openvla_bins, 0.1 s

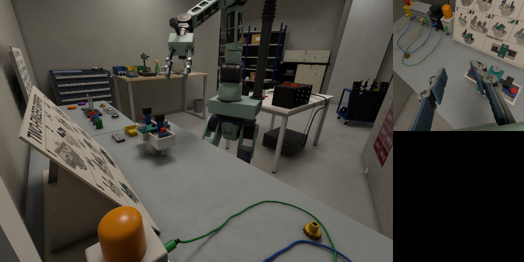R -69 -205 643, -7 87 -48, -100 -4 8, 50. Base. Camera 349, 1 -92 -38

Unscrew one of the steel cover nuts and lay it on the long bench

126 132 130 138 123 123 84 128 128 128
